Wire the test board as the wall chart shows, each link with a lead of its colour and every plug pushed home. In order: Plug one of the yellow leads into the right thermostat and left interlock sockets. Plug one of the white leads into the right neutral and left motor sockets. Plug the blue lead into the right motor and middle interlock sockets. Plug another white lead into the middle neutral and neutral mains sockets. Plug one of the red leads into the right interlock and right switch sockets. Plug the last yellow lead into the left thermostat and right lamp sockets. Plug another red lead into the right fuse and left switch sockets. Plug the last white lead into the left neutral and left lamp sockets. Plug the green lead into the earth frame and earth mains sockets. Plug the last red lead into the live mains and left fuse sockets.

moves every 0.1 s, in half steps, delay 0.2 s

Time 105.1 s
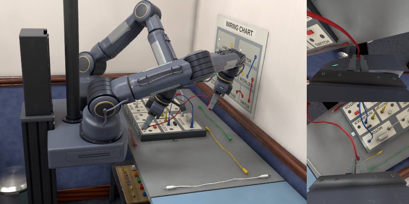C521 R569641609469595508526500597010e543577541 L501654578460592508481500402010e496547624

R466472514501524506500 L505480532493526477500
R464470514503524505500 L508480537491526477500
R462468514503524505500 L511482541491526477500
R460466515503524505500 L511482541491526477500
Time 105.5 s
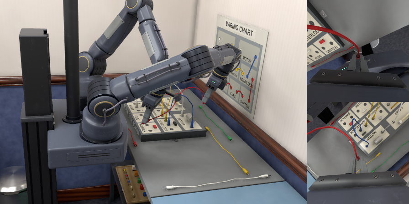C521 R562635612467593515543500590010e541571537 L502650585478597508462499408010e487540630

R461466517503524505500 L511484541489526478500
R461466517504526507500 L511484541487528478500
R461466519504526507500 L506486538487526480500
R459466519505526505500 L505486534486526481500
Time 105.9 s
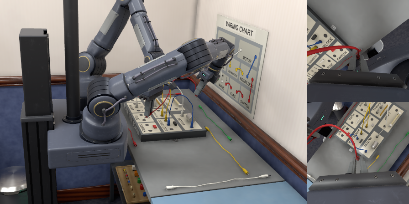C521 R554628615467591524559500581010e537565532 L505646593496600502444500417010e477534641

R459466517505524505500e484478481 L502488528486526481500
R461470517505522505500e484480481 L499490525484526483500
R462474514505524505500e482476483 L499490525482526483500
R464480514505524503500e480476484 L499492523480524484500
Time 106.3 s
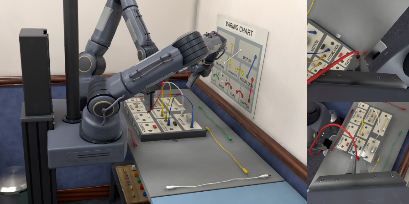C521 R546621619469589533573500568010e533560528 L506644600510599490428500431010e467531652

R466484512505524503500 L499494523480524484500
R471494508505522505500 L498494521480524484500
R476502503505522505500 L499496523478524484500
R478514501505522503500 L501500524477524487500
